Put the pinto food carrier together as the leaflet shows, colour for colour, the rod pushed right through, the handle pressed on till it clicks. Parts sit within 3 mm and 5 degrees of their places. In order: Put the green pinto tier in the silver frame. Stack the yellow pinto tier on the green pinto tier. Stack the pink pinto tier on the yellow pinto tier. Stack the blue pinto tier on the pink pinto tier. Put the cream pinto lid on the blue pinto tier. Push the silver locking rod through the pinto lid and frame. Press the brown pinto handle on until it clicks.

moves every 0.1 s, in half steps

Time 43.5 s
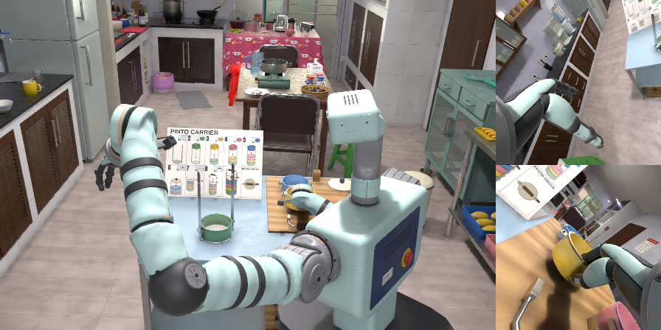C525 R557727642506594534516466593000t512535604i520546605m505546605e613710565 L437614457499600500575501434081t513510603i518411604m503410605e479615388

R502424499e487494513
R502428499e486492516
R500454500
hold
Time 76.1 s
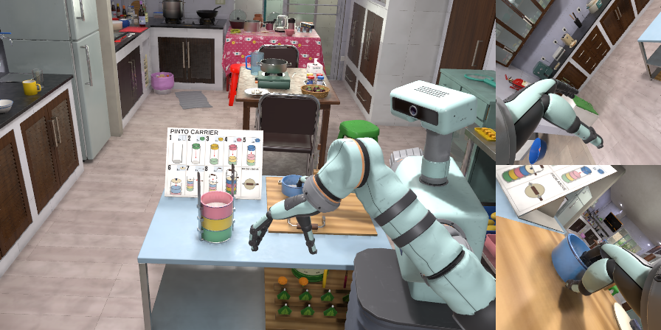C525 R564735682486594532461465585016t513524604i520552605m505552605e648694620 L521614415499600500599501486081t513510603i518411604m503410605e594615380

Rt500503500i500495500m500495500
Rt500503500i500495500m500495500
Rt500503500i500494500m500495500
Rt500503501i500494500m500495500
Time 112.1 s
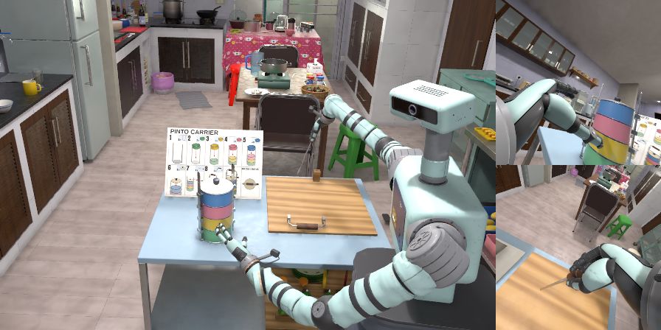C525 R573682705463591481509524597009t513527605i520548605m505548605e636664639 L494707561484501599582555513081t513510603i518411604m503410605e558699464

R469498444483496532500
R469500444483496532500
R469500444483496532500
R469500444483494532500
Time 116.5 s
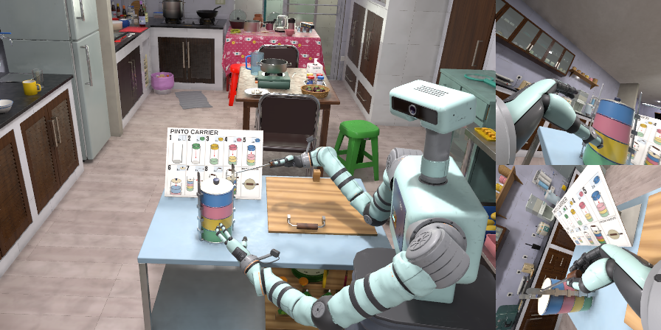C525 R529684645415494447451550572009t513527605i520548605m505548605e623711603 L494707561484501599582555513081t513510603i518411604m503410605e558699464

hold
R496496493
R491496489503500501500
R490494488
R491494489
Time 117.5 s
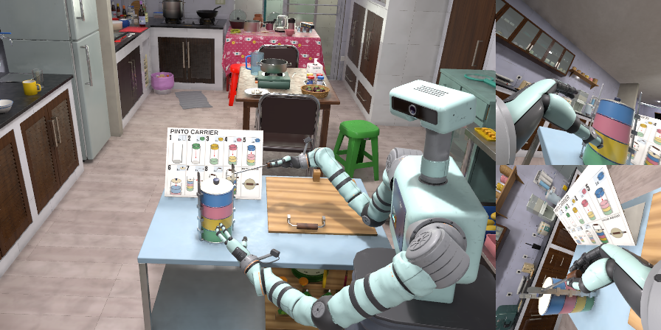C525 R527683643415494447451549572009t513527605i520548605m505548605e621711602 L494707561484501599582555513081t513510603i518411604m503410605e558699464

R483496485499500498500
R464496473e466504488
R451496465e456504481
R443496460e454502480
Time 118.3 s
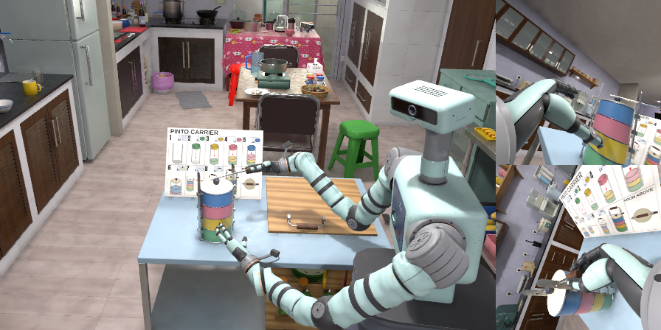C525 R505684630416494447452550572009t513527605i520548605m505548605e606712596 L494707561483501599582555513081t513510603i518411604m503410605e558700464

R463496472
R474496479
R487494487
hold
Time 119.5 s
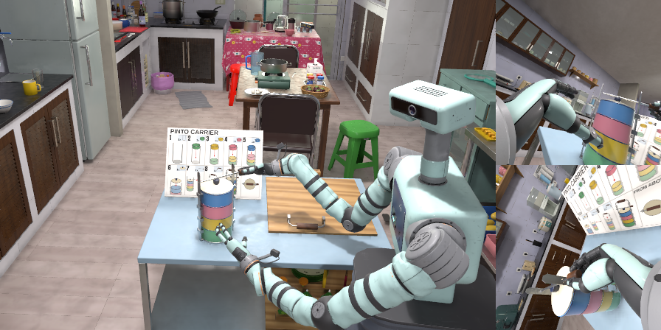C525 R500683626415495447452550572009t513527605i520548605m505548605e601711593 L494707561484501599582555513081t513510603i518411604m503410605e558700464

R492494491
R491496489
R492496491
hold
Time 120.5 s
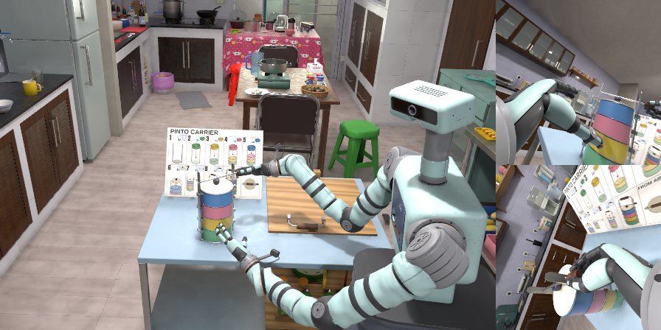C525 R498683624415494447452550572009t513527605i520548605m505548605e599711592 L494707561484501599582555513081t513510603i518411604m503410605e558700464

R492496491
R489496490
R490496492500498500500t500508498i499496499m500497499
R496496493t500503500i500499500m500499500
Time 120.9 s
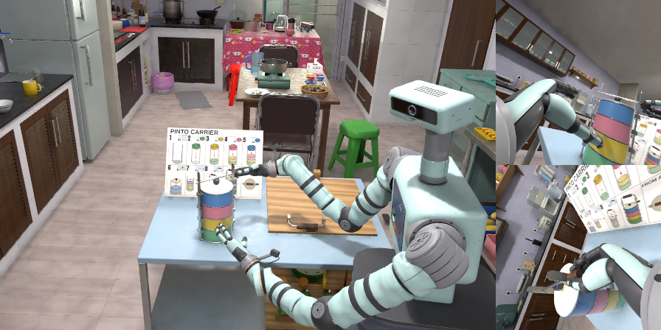C525 R495684623416495446452550572009t513527605i520549605m505548605e597710592 L494707561484501599582555513081t513510603i518411604m503410605e558700464

Rt500499500i500501500m500501500
Rt500499500i500501500m500501500
Rt500498500i500502500m500502500
Rt500498500i500502500m500502500
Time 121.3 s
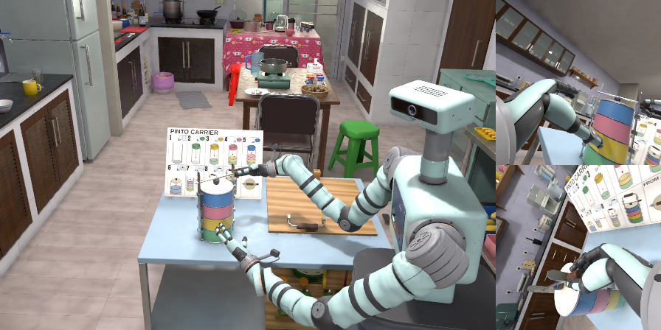C525 R495684623416495446451550572013t512525605i520550606m505550606e597710592 L494707561484501599582555513081t513510603i518411604m503410605e558700464

Rt500495500i500506500m500507500
Rt500494500i500508500m500509500
Ri500507500
Rm501504500
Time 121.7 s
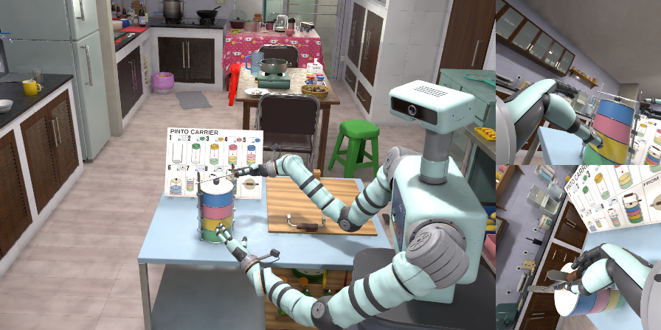C525 R495684623416495446451550572024t512521605i520557606m505557606e597710592 L494707561484501599582555513081t513510603i518411604m503410605e558700464

Ri500502500
hold
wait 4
R521494510
R543494522
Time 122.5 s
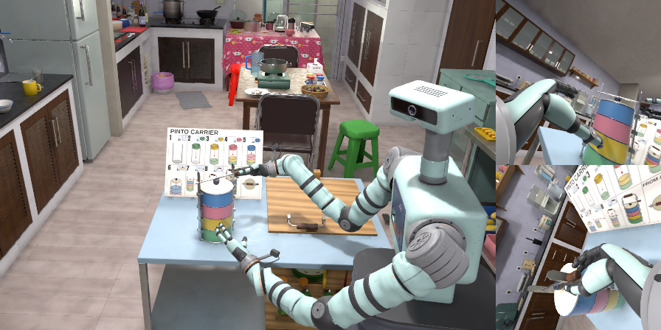C525 R497683624416495446451550572028t512519605i520560606m506560606e598710592 L494707561484501599582555513081t513510603i518411604m503410605e558700464

R557496525
R565496523e541510509
R577496512
R587496501
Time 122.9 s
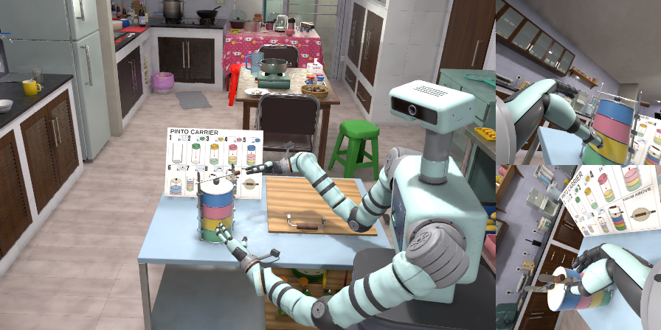C525 R511683629416495446452550572028t512519605i520560606m506560606e609713595 L494707561484501599582555513081t513510603i518411604m503410605e558700464

R590496496
R584496498
R553496497e539506494
hold
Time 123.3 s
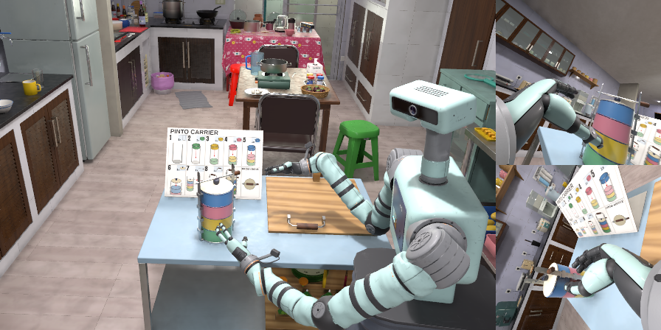C525 R527683628416495447452550572028t512519605i520560606m506560606e623715594 L494707561484501599582555513081t513510603i518411604m503410605e558700464

R501498497
hold
hold
hold
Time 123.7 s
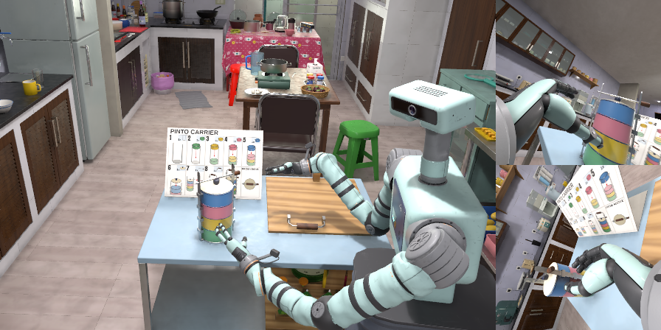C525 R527683628416495446451550572028t512519605i520560606m506560606e622715594 L494707561484501599582555513081t513510603i518411604m503410605e558699464

B499504501
B498514502
B496528505
R500490486503500501500 B494542507
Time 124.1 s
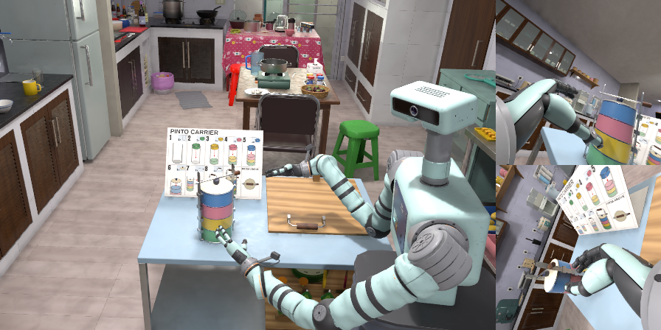C525 R526684623416495446451551571028t512519605i520560606m506560606e622715588 L494708555483501598582555514081t513510603i518411604m503410605e559700456

B493551509
B493555509
B493554509
B493549508
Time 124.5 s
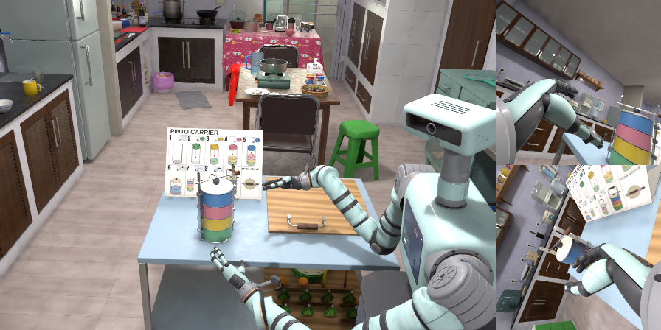C525 R523683594418496443449549570028t512519605i520560606m506560606e620715564 L492707525480500598582555517081t513510603i518411604m503410605e560700432

R504502509 B494539507
B496526505
hold
hold
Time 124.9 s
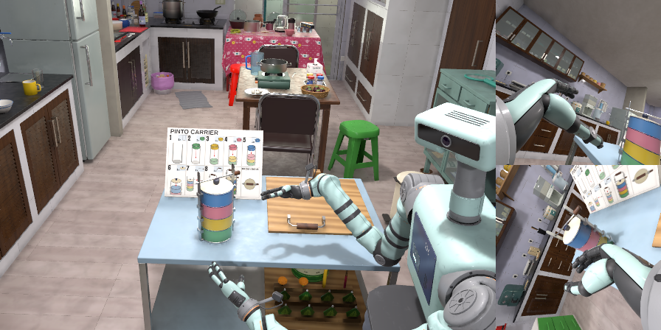C525 R522682580419496442448549570028t512519605i520560606m506560606e619715552 L492707511479500598581555518081t513510603i518411604m503410605e561699419

hold
hold
L502496492501500502500
hold
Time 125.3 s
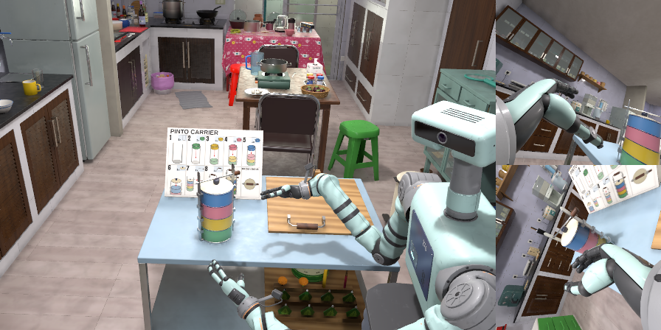C525 R522684583419495442448550569028t512519605i520560606m506560606e619715552 L492707513479501598581555517081t513510603i518411604m503410605e561699419

hold
hold
hold
R516504511509502487500t501496500i500504500m500504500
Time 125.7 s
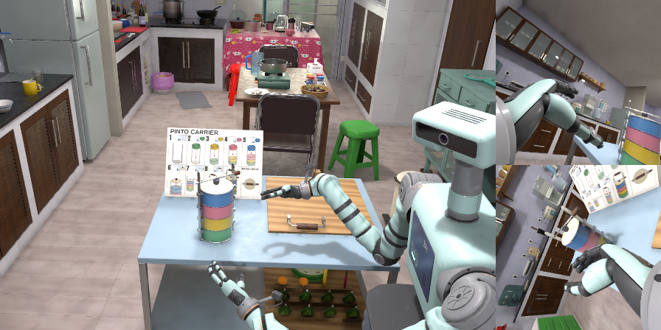C525 R522683582419495442448550569028t512519605i520560606m506560606e619715552 L492707513479500598581556517081t513510603i518411604m503410605e561699419

R530510521519504474500t501494500i500506500m500506500 L502496496
R536512527523504469500
R535512528523504469500
R535514528523504469500
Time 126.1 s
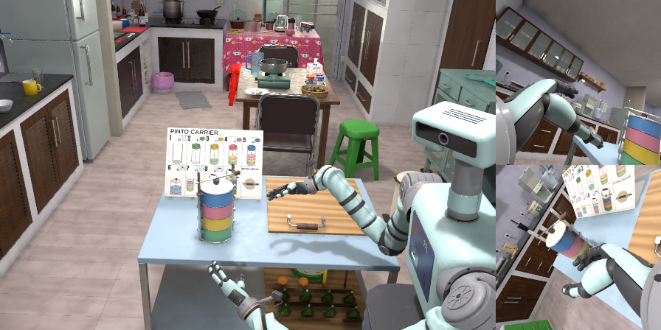C525 R529688588419522446461548578039t513514605i520565606m506565606e626711562 L492707512479500598581556517081t513510603i518411604m503410605e561699419

R535516528523504469500
R532514527523504469500e517478534
R532514527521504470500
R532512524522504471500
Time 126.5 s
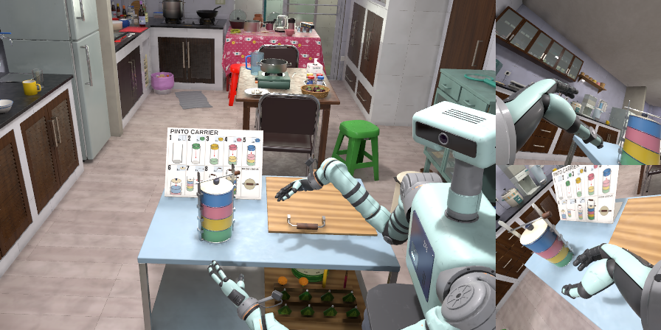C525 R536693595425548454474542587040t513513605i520565606m506566606e630706570 L492707512479500598581556517081t513510603i518411604m503410605e561699419

R533514526523504469500
R533514526523504469500
R531514525523504469500
R531516525523504469500
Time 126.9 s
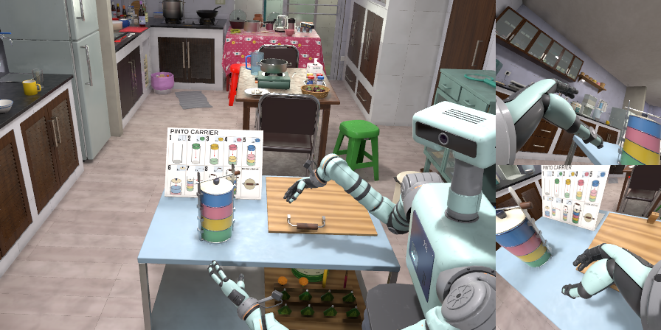C525 R543697601438571467486532594040t513513605i520565606m506566606e634699576 L492707512479500598581556517081t513510603i518411604m503410605e561699419

R531516525523504469500
R531516525521504470500
R531516525521506470500
R532516524523506469500e500484514
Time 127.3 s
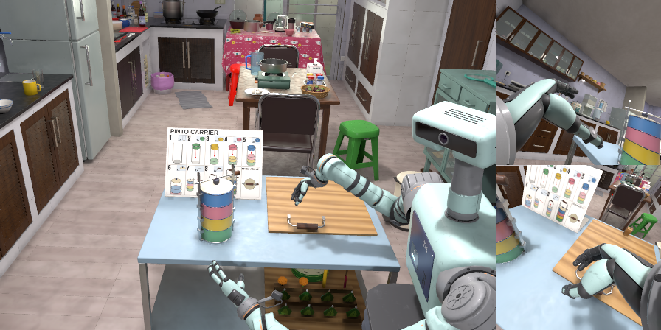C525 R550702608456588481495518598040t513513605i520565606m506566606e636694581 L492707512479500598581556517081t513510603i518411604m503410605e561699419

R531516525523504469500
R531518525523504469500
R531518525523504469500
R531522525521504470500
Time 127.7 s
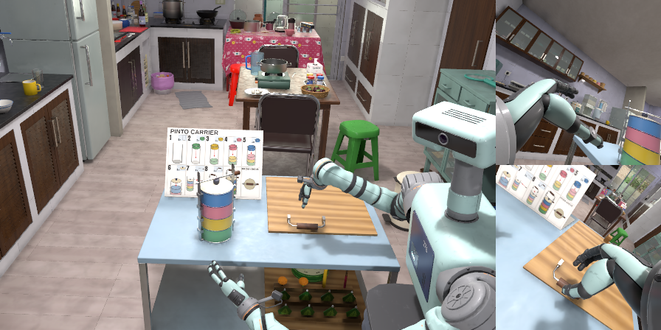C525 R558707615478598498501502600040t513513605i520565606m506566606e637691584 L492707512479500598581556517081t513510603i518411604m503410605e561699419

R530528524521504470500
R527540520520504473500
R521554517516504477500
R513560509509502487500
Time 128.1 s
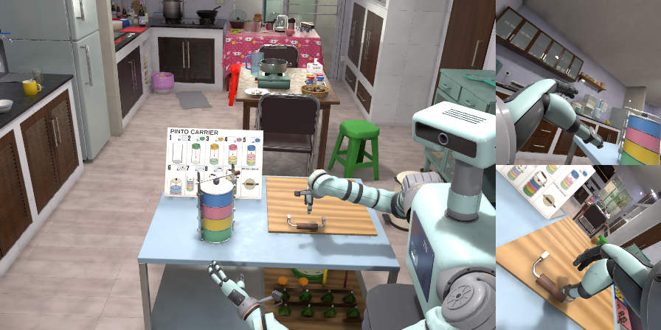C525 R564717620499599513502487599040t513513605i520565606m506566606e637690584 L492707512479500598581556517081t513510603i518411604m503410605e561699419

R506556501
R503534498
hold
hold
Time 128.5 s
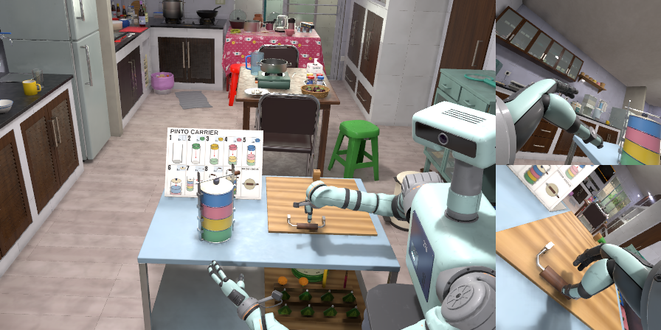C525 R564726621501599514502486599040t513513605i520565606m506566606e638691583 L492707512479500598581556517081t513510603i518411604m503410605e561700419

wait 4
R501496497
hold
hold
R500520500e498496504
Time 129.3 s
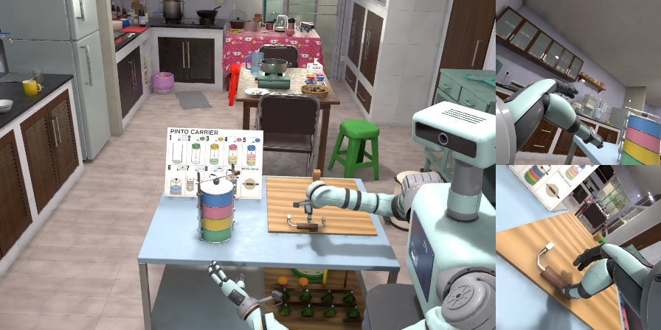C525 R564726621500599514502486599040t513513605i520565606m506566606e638692583 L492707512479500598581556517081t513510603i518411604m503410605e561699419

R498542501e497498502
R498550501e496504498
R499546498e497506495
R502526496
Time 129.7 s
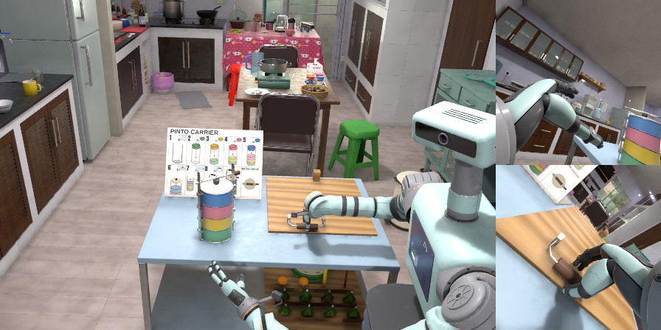C525 R563737621500599514502486599040t513513605i520565606m506566606e638692583 L492707512479500598581556517081t513510603i518411604m503410605e561699419

R503506498
R503498498
Rt500505500i500497500m500496500
Rt500508500i500494500m500494500
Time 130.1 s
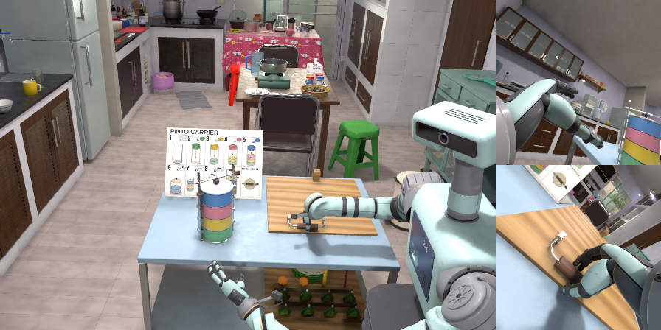C525 R564737621500599514502486599036t513515605i520564606m506564606e638692583 L492707512479500598581556517081t513510603i518411604m503410605e561699419

hold
Rt500506500i500494500m500494500
Rt500506500i500494500m500494500
Rt500505500i500494500m500494500
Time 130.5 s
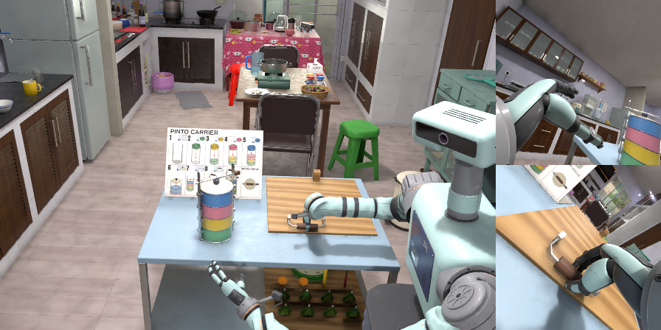C525 R564737621500599514502486599022t513523605i520557606m506557606e638692583 L492707512479500598581556517081t513510603i518411604m503410605e561699419

Rt499505500i500494500m500499500
Rt500504499i500497499m500497499
Rt500509497i499496498m499495498
Rt501514495i499493498m499492497
R502494499t501515495i499493498
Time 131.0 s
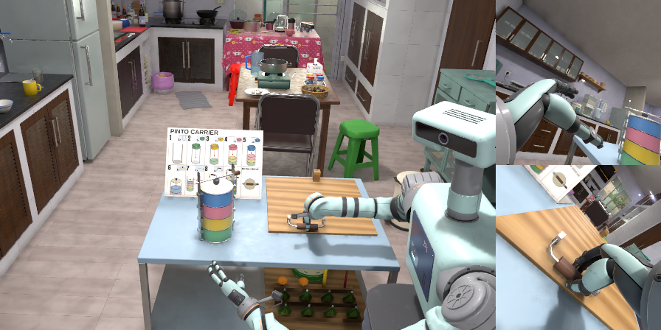C525 R564738621500599514502486599020t513524605i520556605m505556606e638692583 L492707512479500598581556517081t513510603i518411604m503410605e561699419

R502482499i499492498m500492497
R501468497
R501450497
R501436497
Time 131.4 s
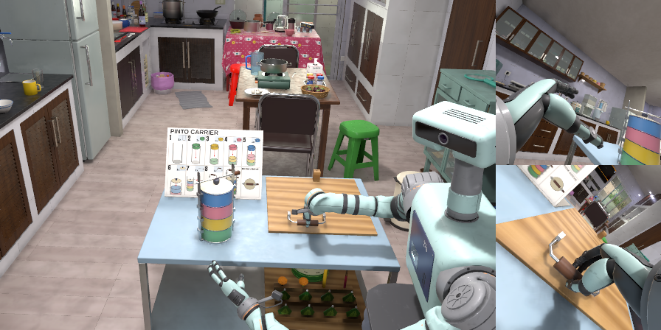C525 R563732621500599514502486599019t513524604i520555605m506556606e638692583 L492707513479500598581556517081t513510603i518411604m503410605e561699419

R503432498e497490509
R503436498502500499500
R502460499
hold
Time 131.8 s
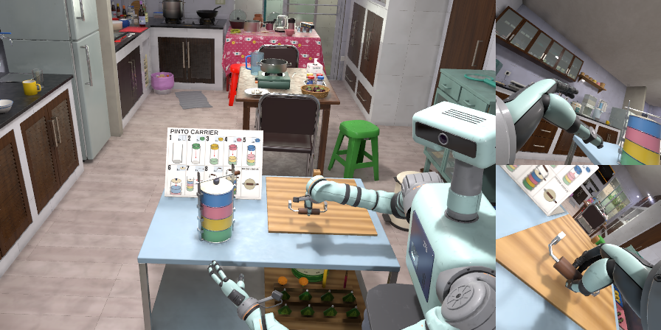C525 R564720621500599514502486599019t513524604i520555605m506556606e637690584 L492707512479500598581556517081t513510603i518411604m503410605e561700419

hold
hold
R492482495503492493500
R480466494505484485500
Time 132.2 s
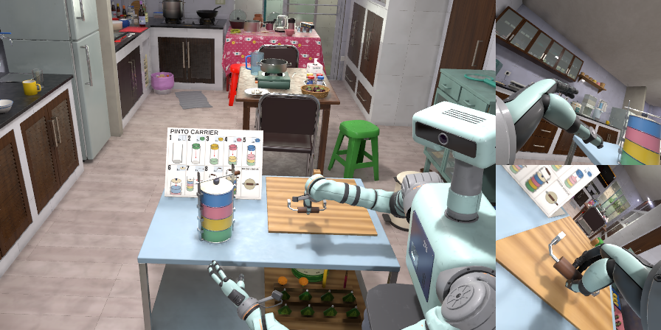C525 R562718621504599516498485599019t513524604i520555605m506556606e636690585 L492707513479500598581556517081t513510603i518411604m503410605e561700419

R468454492506476477500
R464446492509472473500
R463444491509470470500
R463444491509468470500e453464523
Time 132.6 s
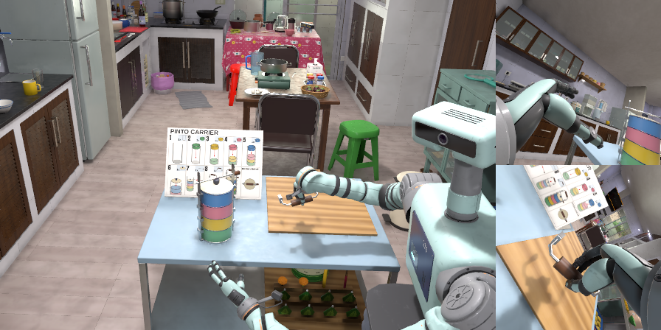C525 R555707620520595524473482595019t513524604i520555605m506556606e627685589 L492707512479500598581556517081t513510603i518411604m503410605e561700419

R463442491509468470500e455460522
R463442491509470470500e453462519
R462444489509470470500
R462444489508468471500
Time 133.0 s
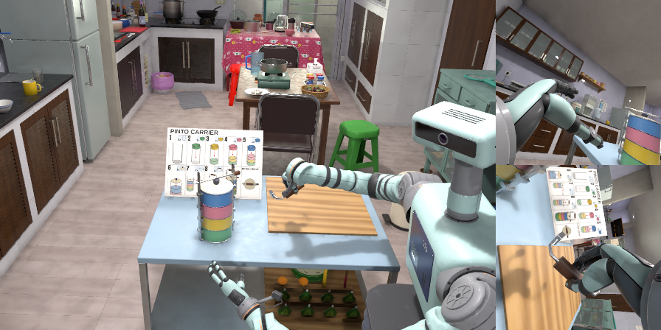C525 R546695619534586537448485584019t513524604i520555605m506556606e617677593 L492707513479500598581556517081t513510603i518411604m503410605e561700419

R463442491508468471500
R463444491509470470500
R465444490509470470500
R465444490508470471500
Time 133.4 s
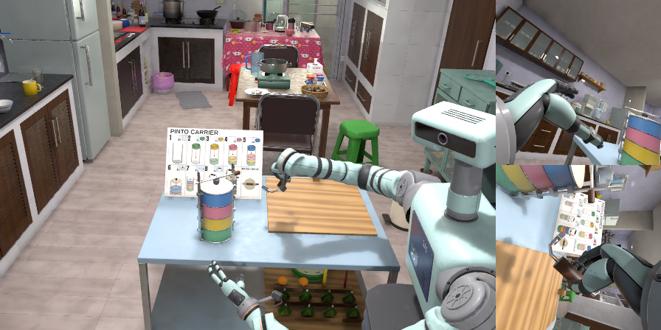C525 R538684618543574552427495568019t513524604i520555605m506556606e608670595 L492707512479500598581556517081t513510603i518411604m503410605e561700419

R465444490508468471500
R465444490510468472500t502514496
R466444488510468472500
R466444488509470470500
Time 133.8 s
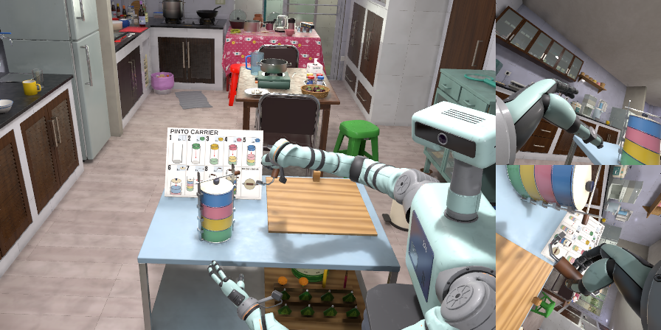C525 R530672616544560567413509549019t513524604i520555605m506555606e600663595 L492707512479500598581556517081t513510603i518411604m503410605e561700419

R466444488509470470500
R466446488508468471500
R467452490508468471500
R467456490509468470500
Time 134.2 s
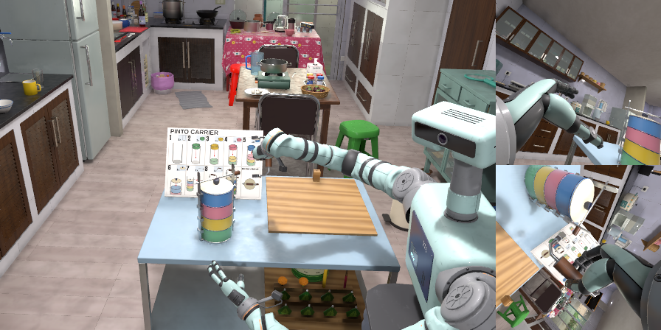C525 R521661615539545580408528529019t514524604i520555605m506555606e592656594 L492707512479500598581556517081t513510603i518411604m503410605e561700419

R467460490509468470500
R467464490509468470500
R467468490509468470500
R467472490510468472500
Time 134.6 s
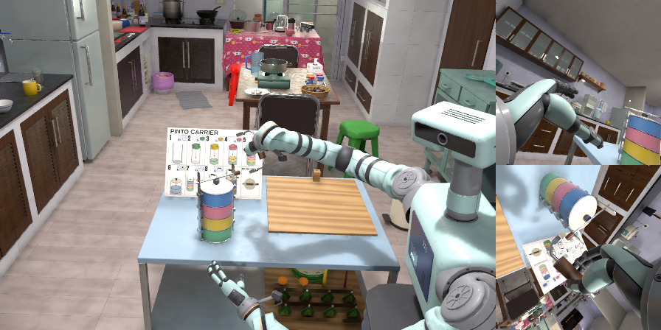C525 R514655614529533590412545512019t514524604i520555605m506555606e586652592 L492707512479500598581556517081t513510603i518411604m503410605e561700419

R470476491510470472500
R470478491509470470500
R468482492509468470500
R467484490509468470500
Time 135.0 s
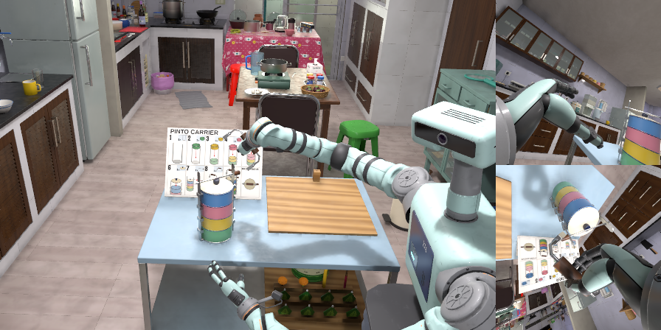C525 R505650613511521597425566495019t514524604i520555605m506555606e582649589 L492707512479500598581556517081t513510603i518411604m503410605e561700419

R470486491509468470500
R470488491509468470500
R470490491509468470500
R468492492509468470500
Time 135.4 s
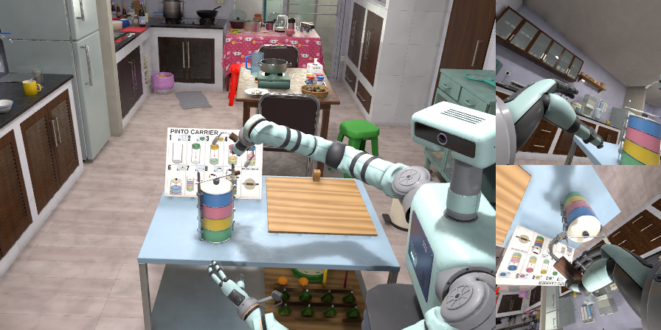C525 R497648612492514599445582484019t514524604i520555605m506555606e578647587 L492707512479500598581556517081t513510603i518411604m503410605e561700419

R470494493509468470500
R470494493509470470500
R470496491509470470500
R471496492509468470500
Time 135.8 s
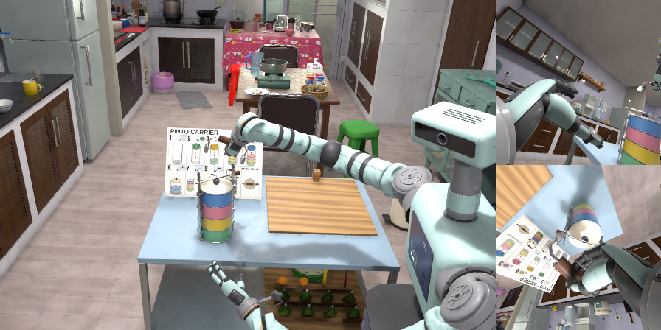C525 R489648611472511595470593480019t513524604i520555605m506555606e573645584 L492707513479500598581556517081t513510603i518411604m503410605e561700419

R470494493509468470500
R470494493509468470500
R468498492509468470500
R471504492510470472500
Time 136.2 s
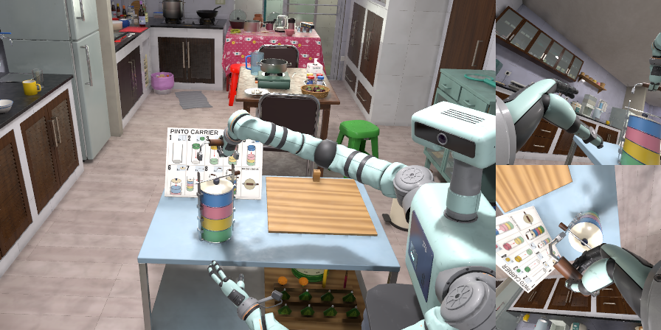C525 R481649610453514587497598483019t513524604i520555605m506555606e568642580 L492707512479500598581556517081t513510603i518411604m503410605e561700419

R480518494508478478500
R488530496504486488500
R498520497501492494500
R502504496
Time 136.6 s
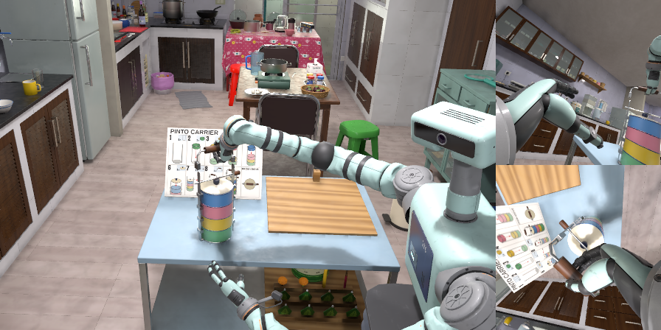C525 R478654610446517582508599485019t513524604i520555605m506555606e566644578 L492707513479500598581556517081t513510603i518411604m503410605e561700419

hold
hold
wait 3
R505494497
hold
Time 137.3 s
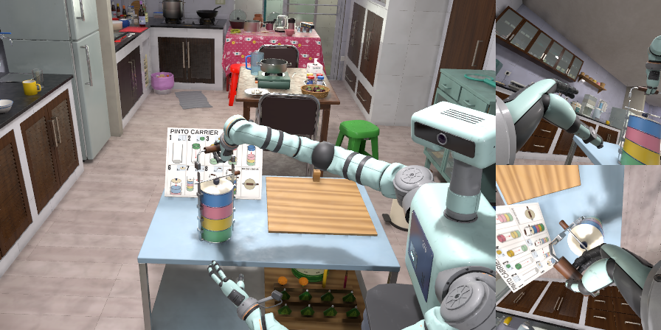C525 R478654609446516582508599485019t513524604i520555605m506555606e566644578 L492707513479500598581556517081t513510603i518411604m503410605e561700419

R505496497
hold
hold
R504504500502500499500
R506514501502498496500
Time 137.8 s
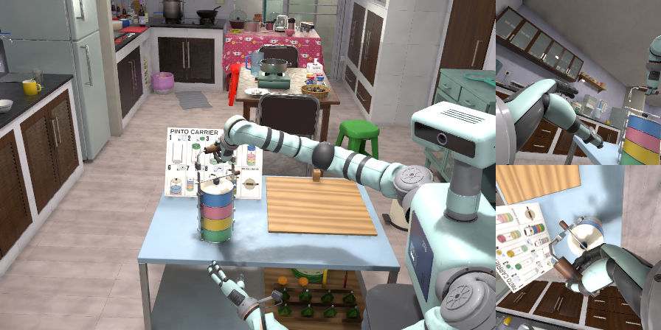C525 R478655610446516583508599486019t513524604i520555605m506555606e567644578 L492707512479500598581556517081t513510603i518411604m503410605e561700419

R506516501
R504512500502500499500
R503512498
R504510495
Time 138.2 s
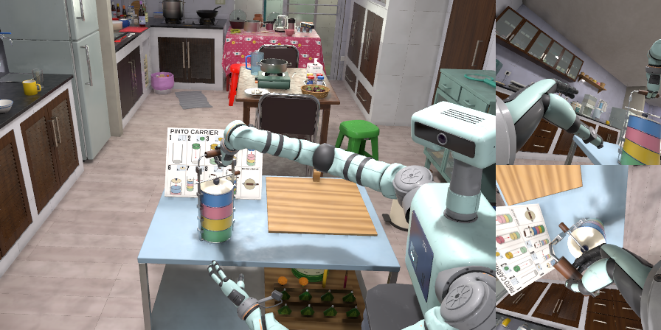C525 R478659610446516582510599487019t513524604i520555605m506555606e567646579 L492707513479500598581556517081t513510603i518411604m503410605e561700419

R504504495
hold
R503496498
hold
R503498498
